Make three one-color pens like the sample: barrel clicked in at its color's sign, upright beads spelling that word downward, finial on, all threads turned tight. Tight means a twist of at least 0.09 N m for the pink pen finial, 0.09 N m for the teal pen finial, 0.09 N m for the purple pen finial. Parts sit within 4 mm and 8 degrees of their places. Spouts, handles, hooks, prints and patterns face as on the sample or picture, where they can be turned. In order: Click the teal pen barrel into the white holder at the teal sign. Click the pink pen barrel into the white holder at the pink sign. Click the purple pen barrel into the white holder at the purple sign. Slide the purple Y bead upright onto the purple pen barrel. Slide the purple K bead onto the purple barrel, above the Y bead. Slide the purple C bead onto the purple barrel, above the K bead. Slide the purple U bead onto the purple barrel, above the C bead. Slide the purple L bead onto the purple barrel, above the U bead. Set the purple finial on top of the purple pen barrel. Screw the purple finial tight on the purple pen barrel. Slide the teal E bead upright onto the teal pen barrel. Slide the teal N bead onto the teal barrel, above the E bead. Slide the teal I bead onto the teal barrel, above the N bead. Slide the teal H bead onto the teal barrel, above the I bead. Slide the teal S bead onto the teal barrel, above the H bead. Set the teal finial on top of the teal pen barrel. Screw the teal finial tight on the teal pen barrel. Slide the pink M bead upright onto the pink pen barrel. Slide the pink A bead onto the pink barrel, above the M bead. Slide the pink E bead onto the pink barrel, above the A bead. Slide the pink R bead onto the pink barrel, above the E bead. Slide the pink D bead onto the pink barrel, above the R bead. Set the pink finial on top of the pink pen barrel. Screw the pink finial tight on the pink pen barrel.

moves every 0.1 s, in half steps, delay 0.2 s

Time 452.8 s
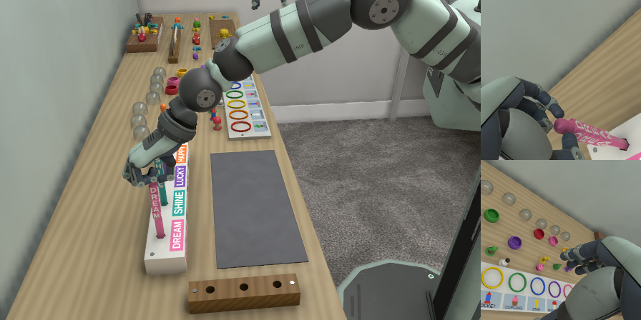C533 R520572552500600500412500547081t513490603i518589604m503590605r489590602e609514552 L459615398501600500596499528010t514477590i515444591m506464563r492466555e547534399

L502498500500470500500
L502498500500466500500
L504500500500464500500
L504498500500464500500
L504500500500464500500
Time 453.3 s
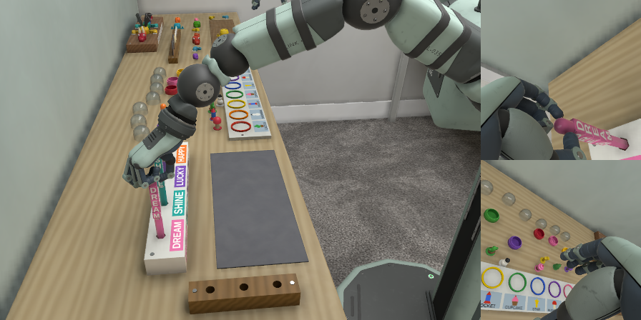C533 R520572552500600500412500547081t513490603i518589604m503590605r489590602e609514552 L459615398502600500588499547011t514477591i514444591m506464563r492466555e545536404

L504498498500464500500
L504498498500464500500
L502498498500466500500
L502500500498472500500
L504500500498482500500
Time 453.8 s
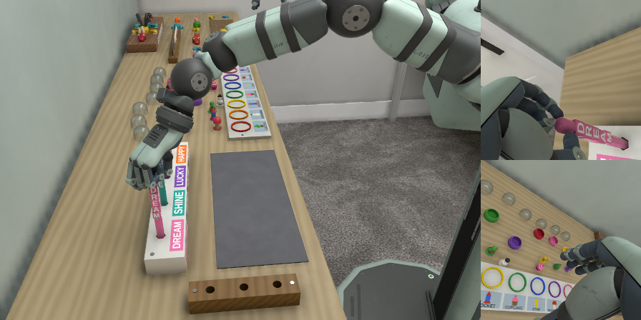C533 R520572552500600500412500547081t513490603i518589604m503590605r489590602e609514552 L459615397502600500568499574011t514477591i514444591m506464563r492466555e542541412

L504498500500490500500
hold
L504498498
hold
Lt500497500i500503500
